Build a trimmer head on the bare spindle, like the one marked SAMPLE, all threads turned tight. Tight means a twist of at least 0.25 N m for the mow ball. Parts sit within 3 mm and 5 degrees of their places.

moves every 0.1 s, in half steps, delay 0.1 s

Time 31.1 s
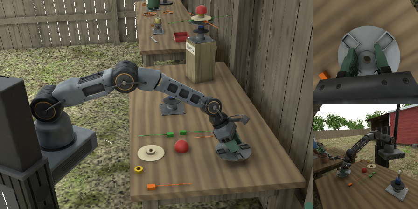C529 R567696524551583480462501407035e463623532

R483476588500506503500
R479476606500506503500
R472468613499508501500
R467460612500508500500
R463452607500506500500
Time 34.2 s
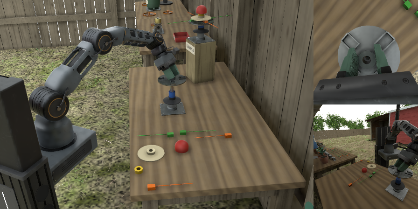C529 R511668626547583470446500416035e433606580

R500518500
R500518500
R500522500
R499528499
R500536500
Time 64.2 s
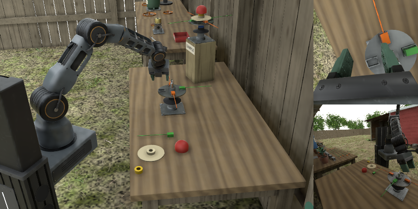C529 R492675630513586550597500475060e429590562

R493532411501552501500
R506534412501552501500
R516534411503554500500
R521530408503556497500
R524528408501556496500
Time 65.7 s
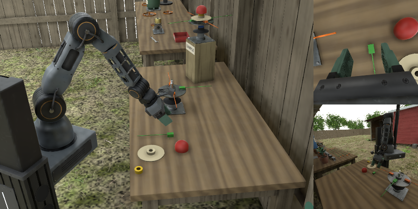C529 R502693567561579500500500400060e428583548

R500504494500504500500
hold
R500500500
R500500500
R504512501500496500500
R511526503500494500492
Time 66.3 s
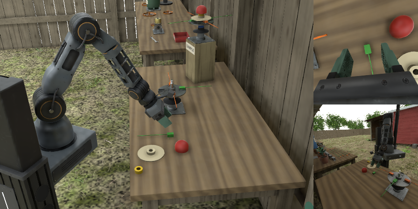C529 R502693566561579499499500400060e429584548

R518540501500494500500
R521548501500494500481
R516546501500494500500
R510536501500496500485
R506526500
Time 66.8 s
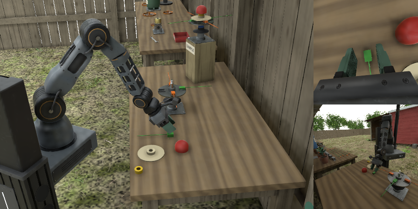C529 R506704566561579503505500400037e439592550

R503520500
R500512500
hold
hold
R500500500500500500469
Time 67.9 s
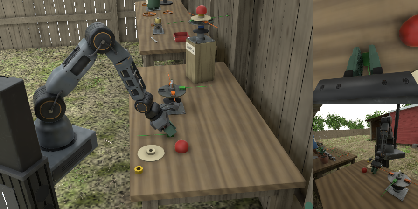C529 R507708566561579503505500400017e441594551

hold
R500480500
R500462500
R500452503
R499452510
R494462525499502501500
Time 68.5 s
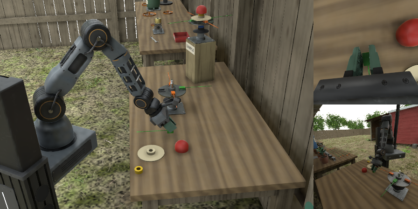C529 R507700567561579503505500400017e435588549

R489472545
R487472569500502500500
R487462586500502497500
R489452591500502494500
R489446588501500496500
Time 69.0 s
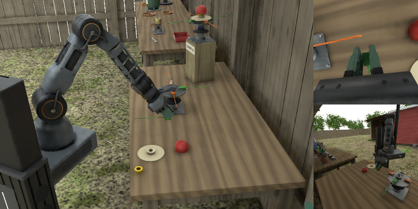C529 R504691583562578501503499400017e427585556

R484442592501498499500
R479442598501496499500
R477454602500494500500
R480466599500494503500
R487482595500494503500
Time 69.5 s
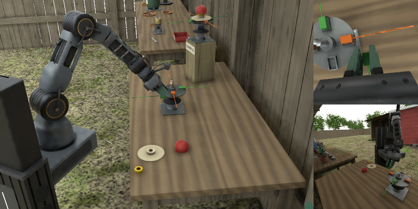C529 R498676612563578504506499400017e420585563

R494492585500496503500
R503500565
R507504544
R506502523
hold
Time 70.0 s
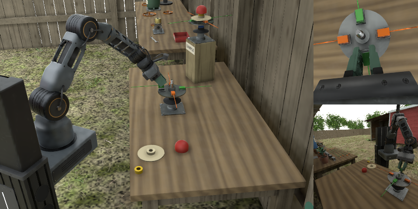C529 R498675627561579505508499400017e422590570

hold
hold
R501510499500502500500
R501520499
R501522499500502500500
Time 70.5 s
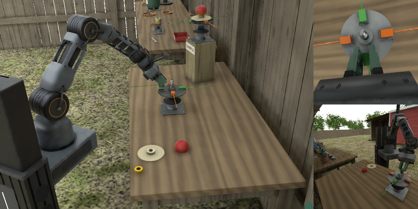C529 R498677627562579504507500400017e423591571

R499518499
R499516499
R500514500500500500511
hold
R500502500
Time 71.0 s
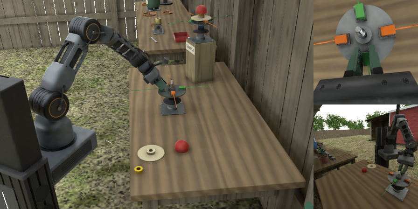C529 R498681627562579504507500400017e424592572

hold
hold
hold
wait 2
R496484499500500500503
R492470497501500501510
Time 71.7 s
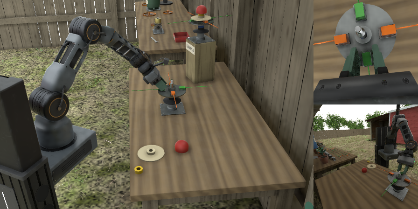C529 R498681627562579504507500400028e423592572

R490466490501502501500
R493474479500504500522
R499492459499508501500
R503508438499512504515
R506520421500516506500
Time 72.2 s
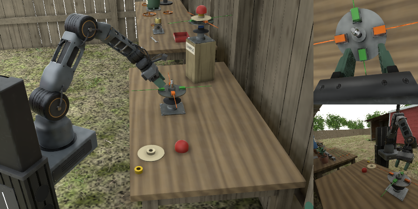C529 R497675620561580501502500400054e421587567

R504526408500518506500
R500526401500518506500
R496524397500518506500
R491524393503520506500
R489526390503522506500
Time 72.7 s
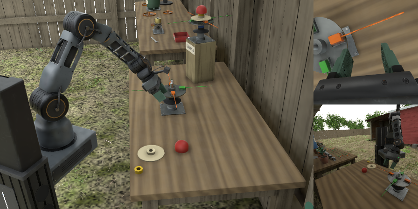C529 R497682594556583492486500401060e422583557

R483526387501522507500
R479526388501524507500
R473526388501524507500
R469526390501524507500
R466524393501524507500
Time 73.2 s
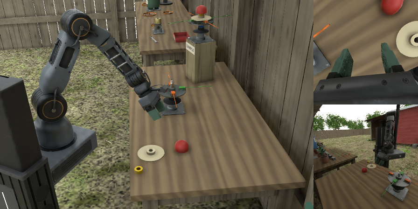C529 R491689564548586483465501406060e421579547

R465522397501524507500
R465518408501524507500
R469514424501522504500
R476510445500516503500
R483506463500510503500
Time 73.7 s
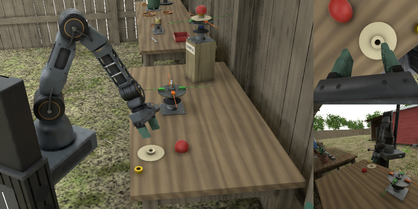C529 R483694539539589476447501416060e421578539

R490502482
hold
hold
hold
R506512497
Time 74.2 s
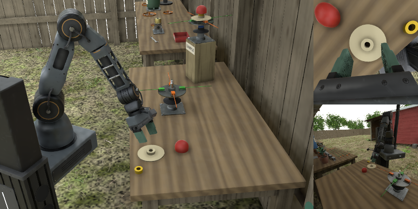C529 R481695536538589475444500417060e420578538

R511528494499500499497
R516542490
R516550490
R511546492
R508538494500500500491
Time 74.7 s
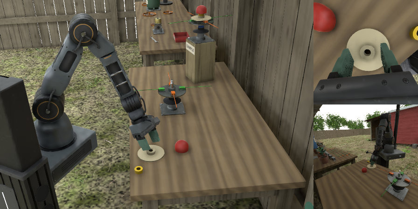C529 R485706534538589474444500417053e432584540

R504528496
R503520497
R500510500
hold
hold
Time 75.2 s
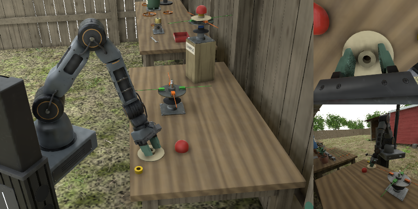C529 R485710533538589474444500417049e436587540

R500500500500500500460
R500500500500500500460
R500500500500500500460
R500500500500500500460
R500500500500500500461
hold
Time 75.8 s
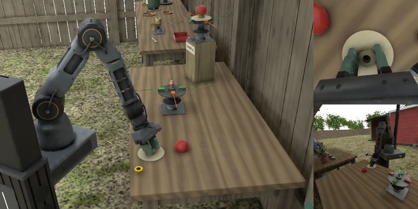C529 R485710533538589474444500417035e436587540

hold
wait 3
R503486500
R503472500
R500456500
R501448504
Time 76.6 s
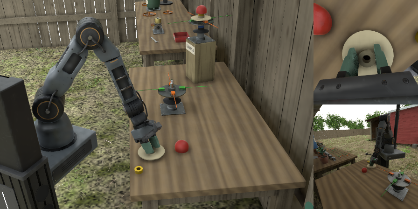C529 R485705533538589474444500417035e431584539

R507448516499496501500
R516454530499492501500
R530456549497488500500
R541456566499484499500
R548452579500480497500
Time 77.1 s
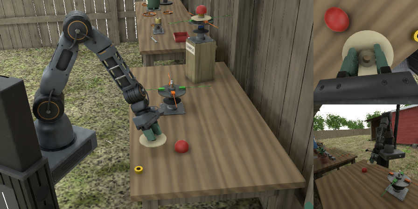C529 R491692544540589476451499413035e423579541

R550446583500478497500
R545442588500476497500
R538442592500474497500
R530448589501474499500
R523456588501472501500
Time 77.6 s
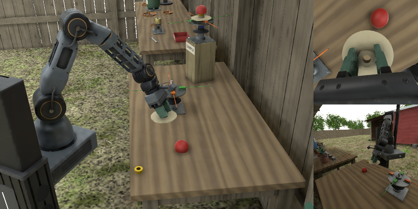C529 R502677567546588486472499404035e421579546

R518462595500470503500
R514464605500466503500
R510470609501462504500
R507474606503462503500
R506480593501466501500
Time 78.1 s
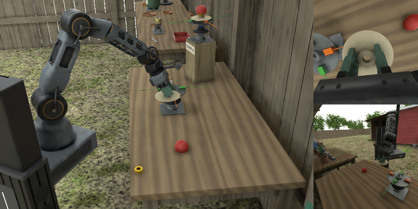C529 R505668592545589499500499400035e422581553

R503482579500470500500
R503486559501478499500
R503490540501486499500
R501494518501492499500
hold
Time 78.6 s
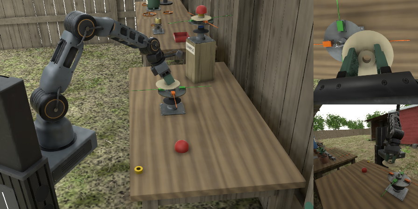C529 R506665609545589509521500402035e423584557

hold
hold
R504500513
R507500530
R513502547
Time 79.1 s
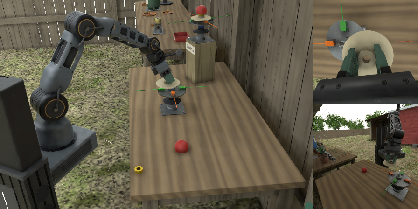C529 R506664611545589510521500402035e424585559

R514502557
R516502561
R514506557
R511510542501500501500
R507514527
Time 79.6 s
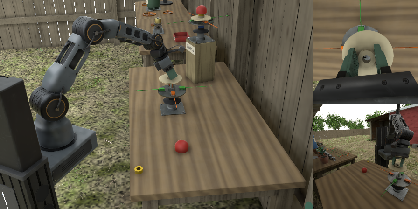C529 R510666626544589510521500402035e429593568

R504516513500500500500
R501518504
R499520501
R500518500
R500518500
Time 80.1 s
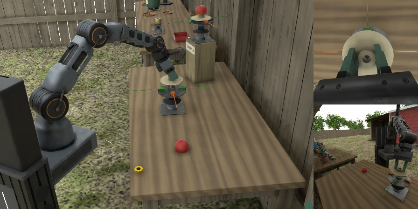C529 R510670628544589510521500402035e431595570

R500520500
R499524499
R499528499
R500526500
R500522500500500500514
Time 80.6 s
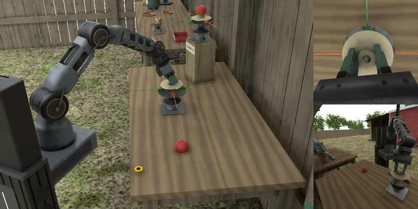C529 R510677628544589510521500402035e432597571

R500514500
hold
hold
hold
hold
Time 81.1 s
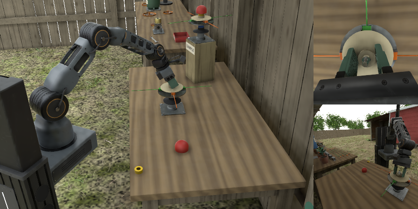C529 R510679628544589510521500402049e433598571

hold
hold
R493484499
R484468496500500500505
R476452490500502500500
R475446483500506500508
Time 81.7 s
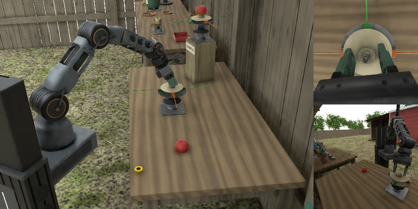C529 R508674627545589510521500402049e430594569

R480454466500512500500
R487472448503518500503
R494494426501526501500
R499512411500534503500
R500526398499536501500
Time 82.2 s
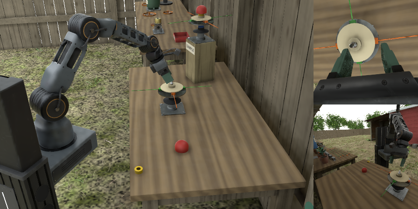C529 R504668611545589502501501400060e424586561

R497534390497536503500
R493538388497536503500
R490538391497536503500
R486538393497534503500
R480536393497534503500
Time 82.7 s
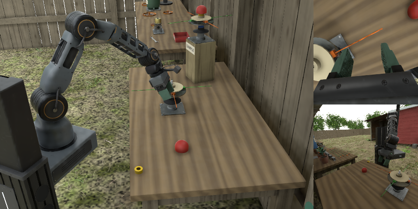C529 R502678582541590486468500405060e424583553

R476534394499534501500
R475532395499534501500
R470530394499536501500
R467526394499538499500
R462524394499538499500
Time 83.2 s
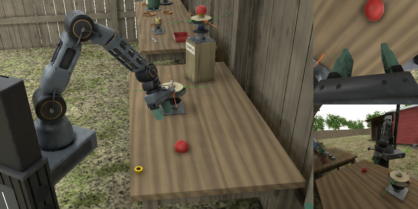C529 R496685556534590474442499419060e424580545

R456522394500538500500
R453520397499538499500
R449518398500538497500
R446518401500538497500
R443516407499538499500
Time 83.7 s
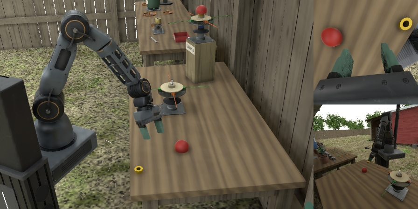C529 R484691528525590464417501444060e422578536

R446516421497532500500
R453514434499528501500
R463510452499520501500
R475506469499514501500
R489504486
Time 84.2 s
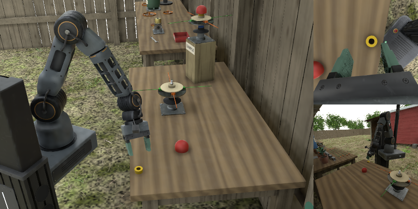C529 R471695509514590458405500468060e421578530

hold
R500500500
hold
R500502500
R501514496
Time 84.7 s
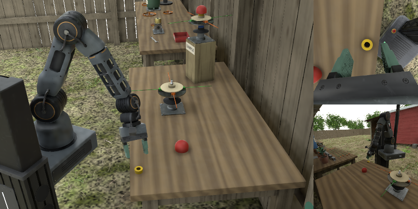C529 R470695508514590458405500468060e421578530

R504526490500500500497
R504540484
R506550483
R503546486
R503538492500500500489
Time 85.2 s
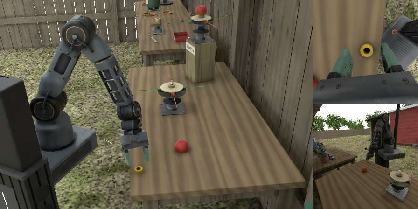C529 R472706505514590458405500468057e432583528

R501528496
R500520497
R500510497
hold
hold
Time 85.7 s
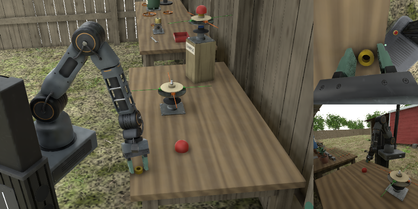C529 R472711504514590458405500468046e436587527

R500500500500500500460
R500500500500500500460
R500500500500500500460
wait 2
R500500500500500500464
hold
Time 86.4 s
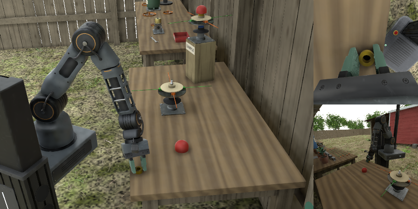C529 R472711504514590458405500468030e436587527

hold
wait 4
R501482501
R501464501
R501452504
R506450508500496500500
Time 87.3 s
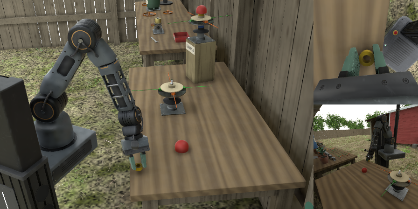C529 R472704504514590458405500468030e430583528

R517460523500490500500
R527476541501482499500
R541490564500474500500
R552496581500466500500
R555492592501462501500
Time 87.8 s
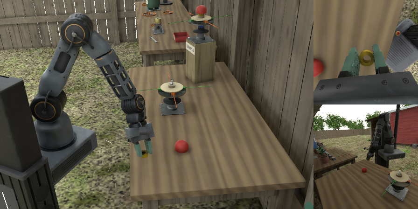C529 R481698518522590461413500450030e427581534

R555484598501460501500
R551474602500460500500
R547466603500460500500
R542462602503460500500
R538460603503458500500
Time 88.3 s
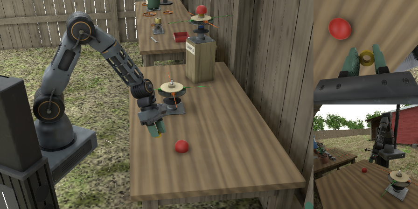C529 R494691545534590472437499422030e426581542

R534460605501460501500
R531458605501460501500
R527460606503460500500
R524462609501460499500
R523466610501460499500
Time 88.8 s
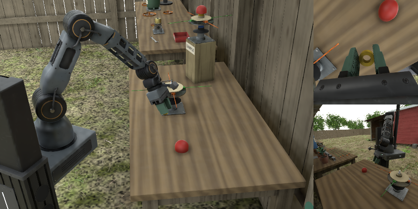C529 R502679577542590488474500404030e423581549

R520468610501460499500
R516470612501460499500
R513472612501460499500
R510472612501458499500
R507472609501460499500
